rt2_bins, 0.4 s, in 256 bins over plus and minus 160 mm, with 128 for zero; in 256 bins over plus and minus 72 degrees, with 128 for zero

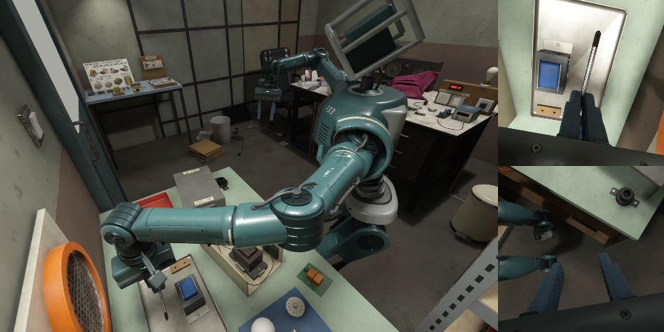R 387 -134 270, 0 42 -91, 100 9 4, 45. L 433 603 147, -1 -2 -100, 66 75 -2, 5. Base. Camera 126 797 662, 29 -78 -56, -94 -33 -3

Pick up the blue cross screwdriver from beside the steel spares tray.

0 136 174 173 150 133 122 130 123 42 140 113 124 112 255 128 128 128
